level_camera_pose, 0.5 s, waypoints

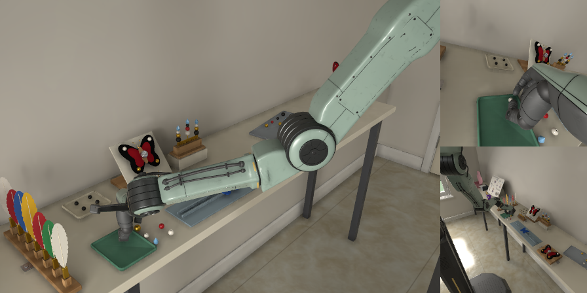R -231 679 855, -22 97 10, -20 -15 97, 5, tips 22 39 128, 24 73 130, 8 52 89, -13 48 80. Base. Camera 694, 1 45 89, 100 -3 0
R442670464478597510480485597005t500500500i500500500m500500500r500500500 B500500500

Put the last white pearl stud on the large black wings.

R441673464478597510480485597004
